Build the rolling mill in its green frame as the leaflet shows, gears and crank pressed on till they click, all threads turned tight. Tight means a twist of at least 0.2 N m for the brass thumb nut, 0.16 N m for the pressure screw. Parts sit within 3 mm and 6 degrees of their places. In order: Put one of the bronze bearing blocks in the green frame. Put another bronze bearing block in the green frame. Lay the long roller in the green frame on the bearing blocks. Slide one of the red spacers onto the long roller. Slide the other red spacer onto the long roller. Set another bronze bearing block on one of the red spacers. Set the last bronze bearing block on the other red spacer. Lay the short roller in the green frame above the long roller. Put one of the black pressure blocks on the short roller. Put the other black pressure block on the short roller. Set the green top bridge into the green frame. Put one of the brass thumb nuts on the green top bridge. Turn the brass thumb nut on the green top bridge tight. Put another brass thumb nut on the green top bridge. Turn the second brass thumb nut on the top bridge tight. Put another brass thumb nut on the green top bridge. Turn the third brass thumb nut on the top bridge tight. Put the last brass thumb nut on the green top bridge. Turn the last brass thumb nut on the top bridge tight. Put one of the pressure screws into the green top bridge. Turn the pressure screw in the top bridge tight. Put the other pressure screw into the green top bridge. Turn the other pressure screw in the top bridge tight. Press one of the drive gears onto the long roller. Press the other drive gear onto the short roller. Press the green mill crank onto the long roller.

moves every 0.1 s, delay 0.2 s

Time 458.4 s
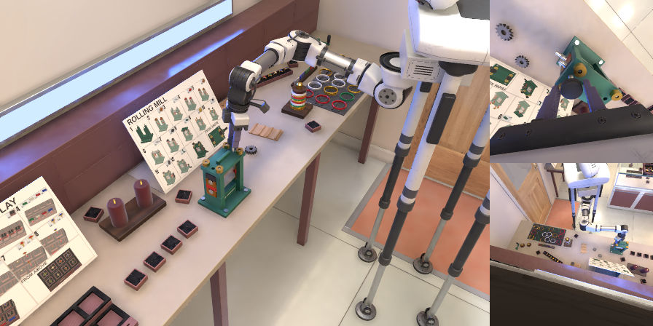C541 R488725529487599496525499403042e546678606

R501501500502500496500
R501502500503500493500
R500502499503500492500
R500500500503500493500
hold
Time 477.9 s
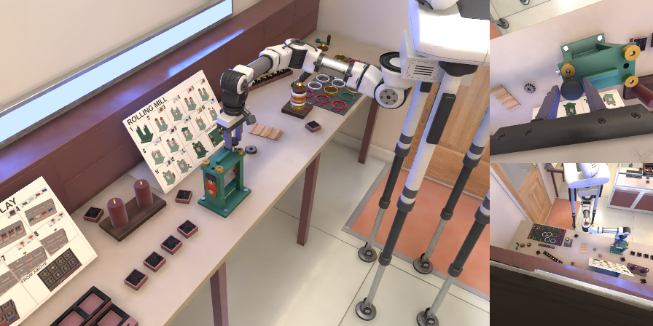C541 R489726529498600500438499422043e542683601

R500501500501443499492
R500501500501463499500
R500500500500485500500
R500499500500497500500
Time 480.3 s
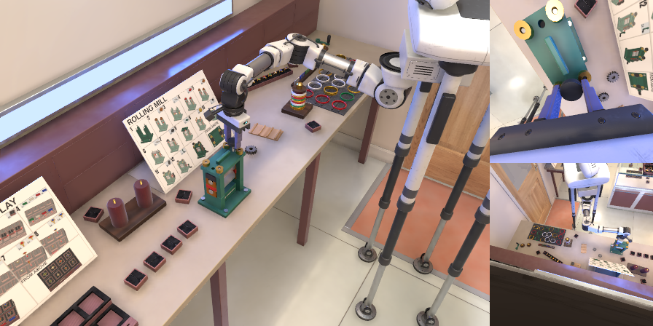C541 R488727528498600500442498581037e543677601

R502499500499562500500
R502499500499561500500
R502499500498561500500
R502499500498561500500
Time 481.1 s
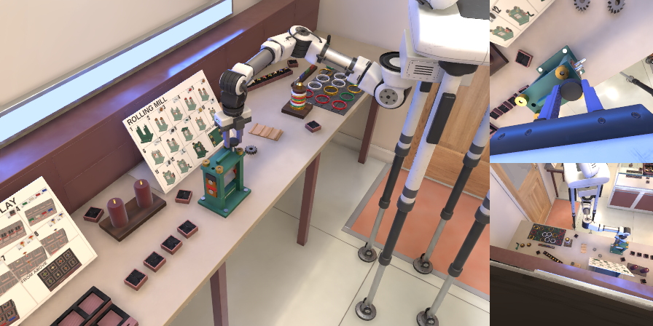C541 R488727529498600501590502544037e545670600

R501499499499515500500
hold
hold
hold
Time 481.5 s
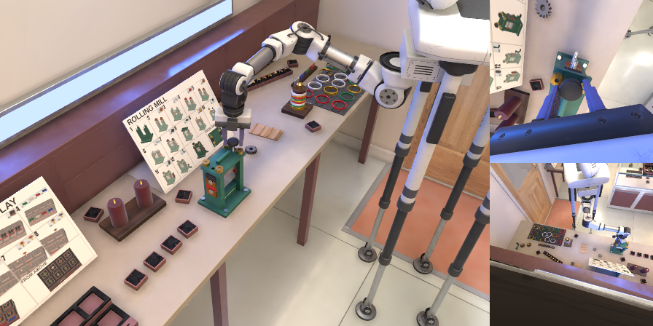C541 R488727528498600501599502490047e546667599

hold
hold
R500500500501476500500
R500500500501451500500
R500500500501439500500e496515503
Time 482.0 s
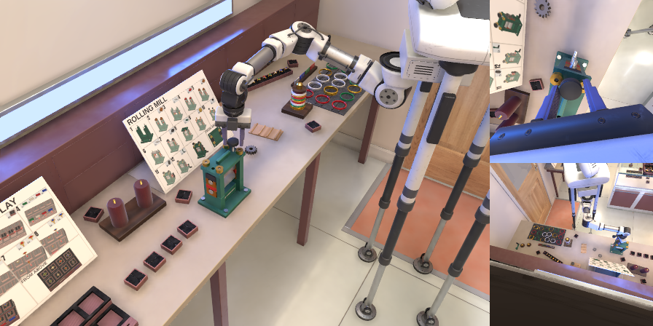C541 R489727528498600500599502490043e546667599

R500500501501439500500
R500500500501439499500
R500500500502439499500
R500500500501439500500
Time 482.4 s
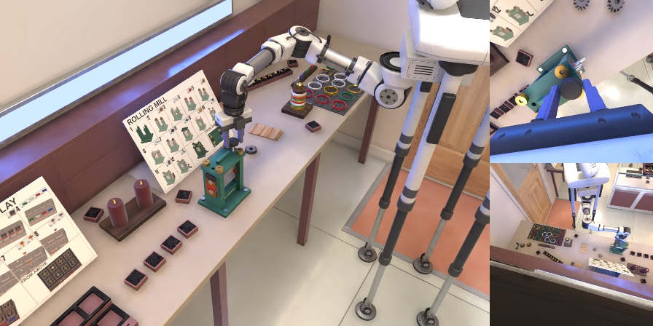C541 R489727528498600500579502561043e545672600

R500500500501439500500
R500500500501439500500
R500500500501438500500
R500501500501438499500
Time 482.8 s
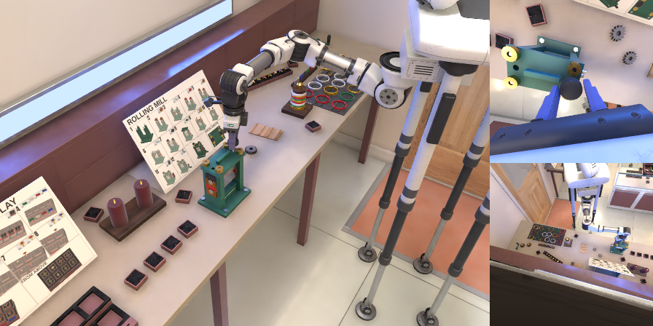C541 R488727529498600500515500599043e544675601

R500500500501439499500
R500500500501439500500
R500500500501439500500
R500500500502439500500e497510498
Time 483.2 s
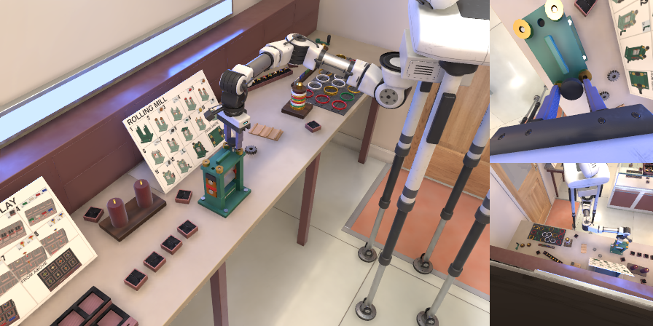C541 R489727528498600500426499567043e543678601

R500500500501438500500
R500501500501438499500
R500500500501439499500
R500500499501439500500
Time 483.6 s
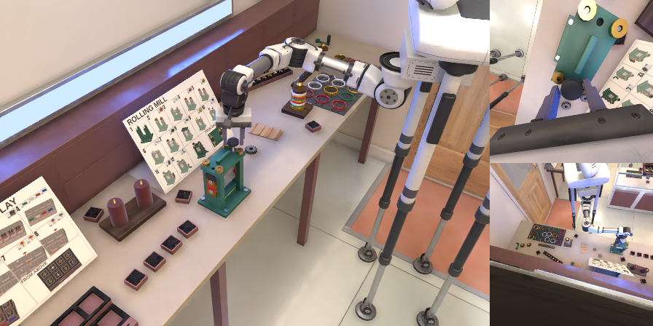C541 R489727528498600501401498487043e542682601

R500500500501439500500
R500500501502439500500
R500500500502439499500
R500500500502438499500
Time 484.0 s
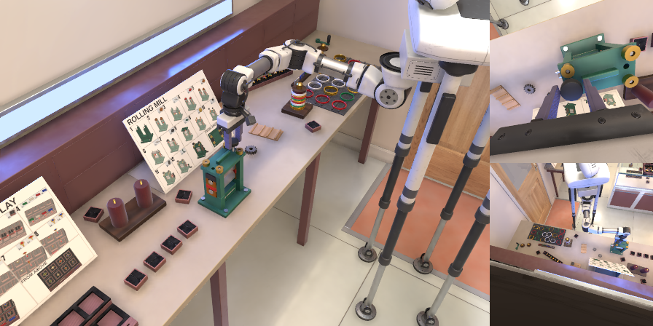C541 R489727528498600500438499422043e542684601

R500500500501442499489
R500500500500463500500
R500500500500485500500
hold
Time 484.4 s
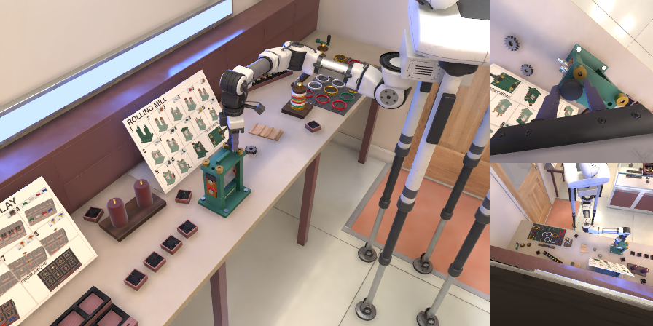C541 R489727528498600501529501404043e542685600

hold
hold
R500500500500504500493
R500500500500524500500
R500500500499547500504e500500500
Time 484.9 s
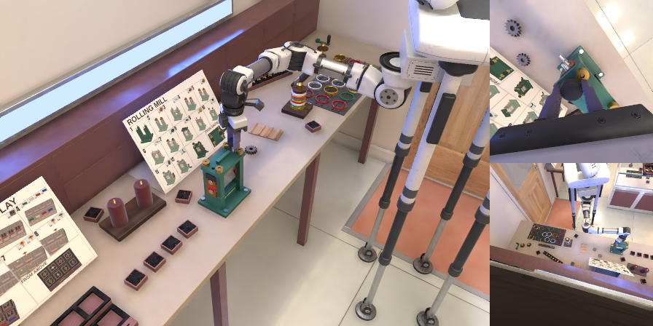C541 R488727529498600501541501409036e542685601

R500500500499559501500
R500500500499561501500
R500500500498561501500
R500500500498561501500
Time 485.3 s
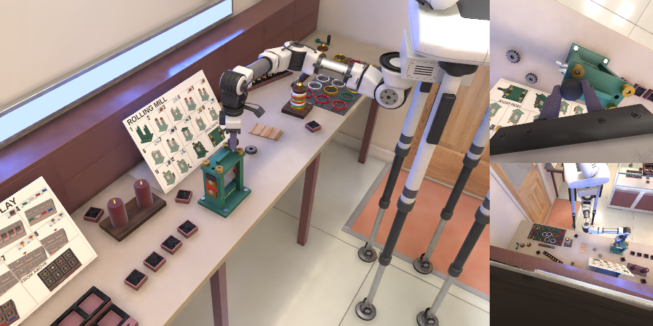C541 R489727528498600501488501401036e542685600

R500500500498561501500
R500500500498561501500
R500500501498561501500
R501500501498561501500
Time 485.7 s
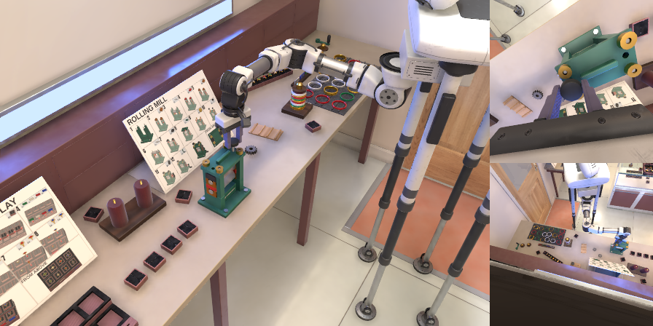C541 R488727528498600501417499444036e542682600

R501500501499561501500e502497503
R501500501500561501500
R501500501500561501500
R501500501499561501500
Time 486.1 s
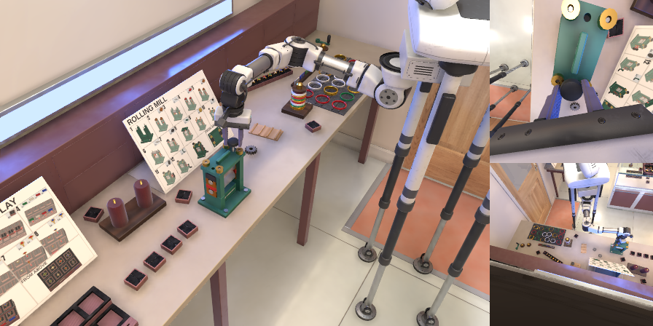C541 R488727528498600500401498517036e543680601

R502500501499561501500
R502500500499560500500
R502500500499560499500
R502500500499561499500
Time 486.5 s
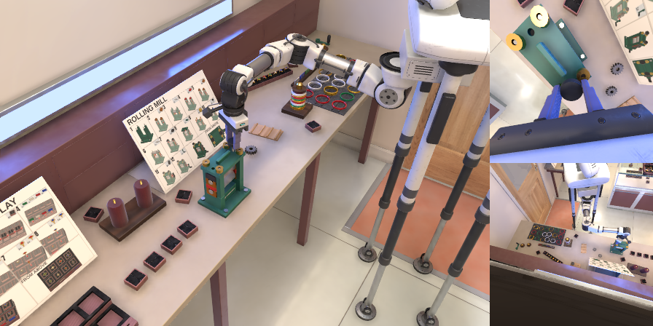C541 R488727528497600500459499591036e543678601

R502500500498561500500
R502500500498561500500
R502499500498561500500
R502499499499557500500e502493499
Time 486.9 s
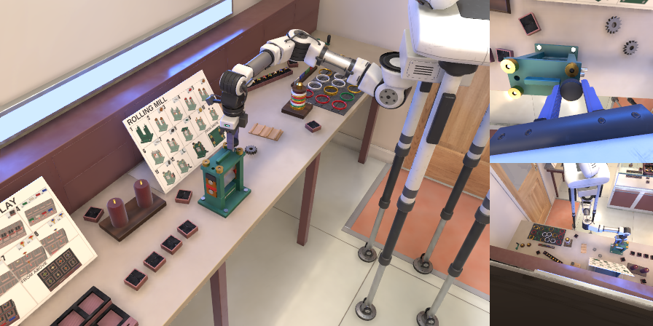C541 R488727529498600501542500591036e544674600

R501499500499537500500
R501499500500516500500
hold
hold
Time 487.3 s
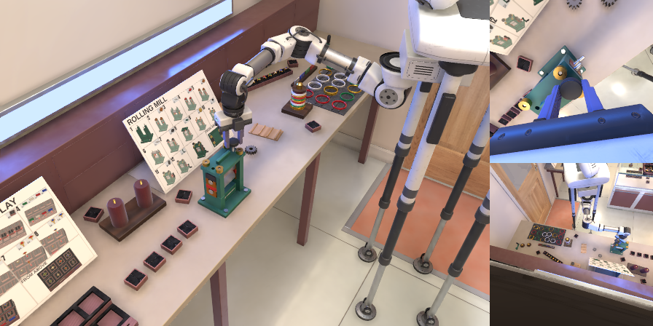C541 R488727528498600501592501540037e545671600

R501499501500501500510
R501499501500501500506
hold
hold
hold
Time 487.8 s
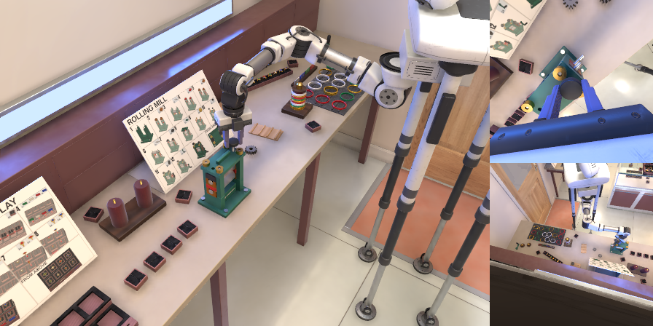C541 R488727528498600500593502536037e545671600

hold
hold
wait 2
R499487503500496500507
R498476510500492500500
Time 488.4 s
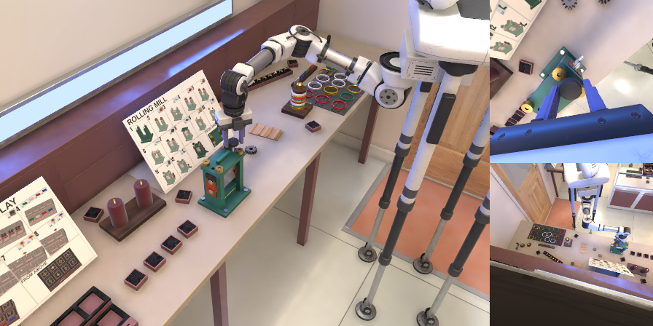C541 R489727529498600501593502536043e545671600

R498478526500483499500
R498489542499474499500
R498497552499468499500
R498499553499467499500
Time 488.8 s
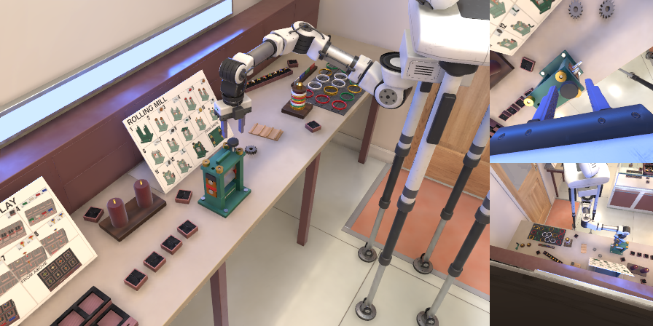C541 R488720533498600501588501547050e547668602

R499500553500467498500
R499500553500467498500
R499501553500467498500
R498500553499467499500
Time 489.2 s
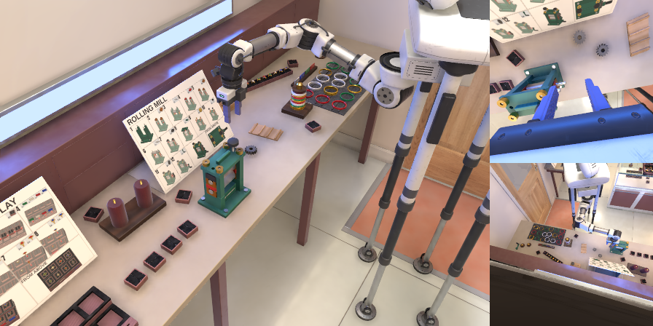C541 R488719554500600499558501581050e554671616

R498500553500467499500
R498500554500467498500e514510518
R499500553501467498500e513507515
R498501553501467499500e515496513
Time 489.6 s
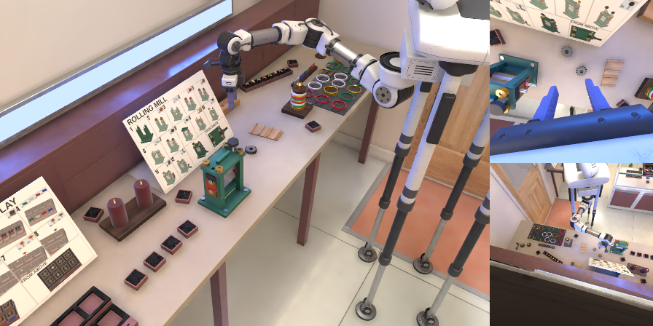C541 R487719579503600499509501600050e561675626

R499501553501467499500e515492511
R499501553501467499500
R498504552501467499500
R498508551501467499500
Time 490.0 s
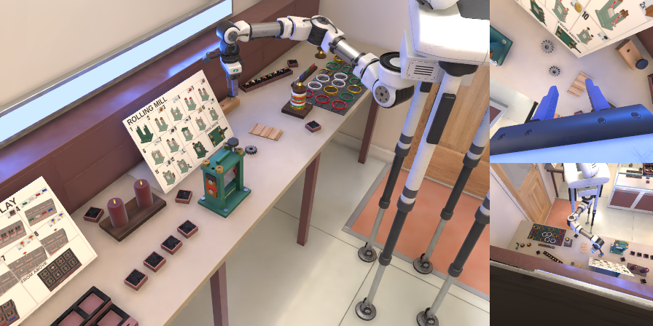C541 R487719601505600502463500593050e568675631

R498513549501467499500
R498517547501467499500
R498521545502467499500
R498525544502467499500
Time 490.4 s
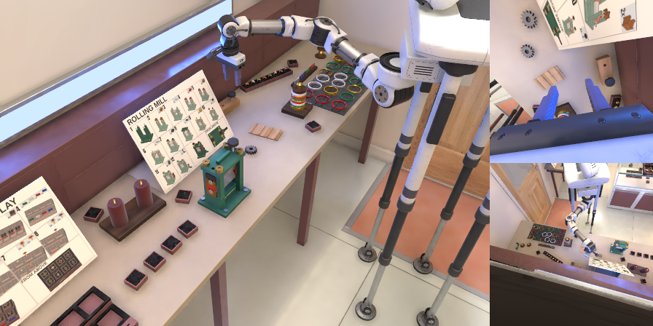C541 R487723622504600505425500566050e572678635

R498529543502467500500
R498532542501467500500
R497534541501466500500
R497535539502467500500
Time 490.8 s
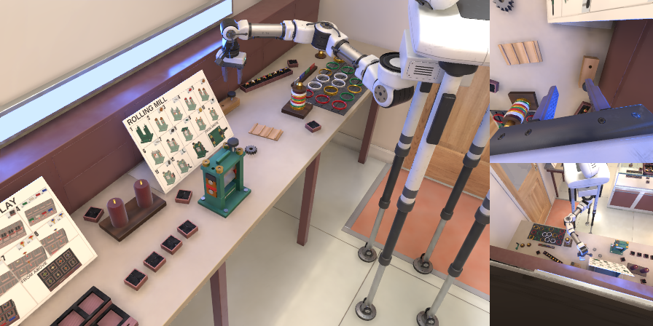C541 R486734640502600509403500525050e575683638

R498534539502468501500
R498532537502470501500
R498525529501475500500
R498518520501482500500
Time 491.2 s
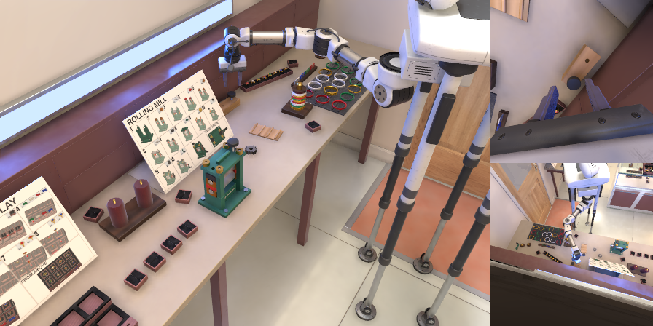C541 R485748657497599511402499479050e577691641

R499509510501490500500
hold
R500500500
hold
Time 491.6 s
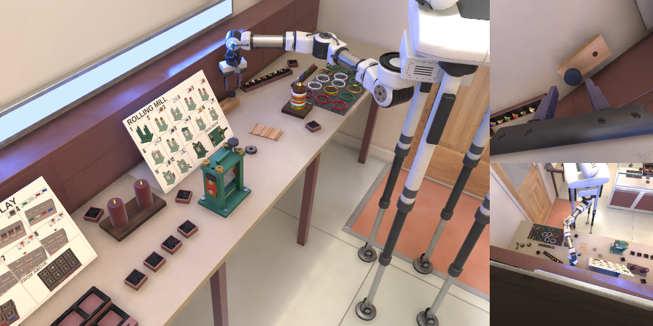C541 R485754664495599511409500458050e577695641

hold
R499501500500497500500
R499503500500493500500
R499505499499489500500
R499507500499486500500
R498507500500484500500
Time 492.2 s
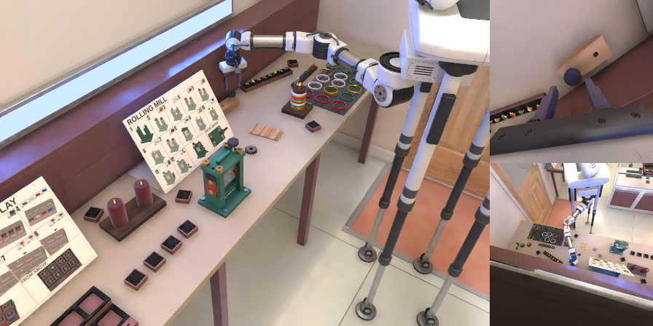C541 R484755664494599511411500454050e577695641

R498508500500484500500
R498511500500488500500
R499514500500492500500
R500517500500496500500
